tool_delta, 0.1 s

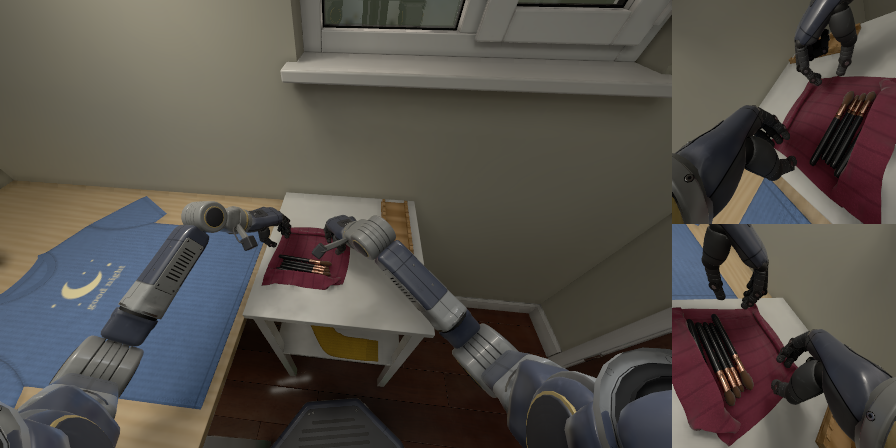R -3 567 427, -8 99 13, -39 -15 91, 27, tips 15 26 124, 24 68 126, 6 68 125, -10 40 66, -21 39 60. L -164 567 450, 12 99 9, -68 15 -72, 28, tips 15 -25 124, 21 -68 126, 4 -68 125, -13 -68 122, -27 -71 109. Base. Camera 1423, 0 75 67, 100 0 0

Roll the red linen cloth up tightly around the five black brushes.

R526477496490503485501t500500500i500500500m500500500r500500500l500500500 L523529496509503515499t500500500i500499499m500500500r500500500l500500500
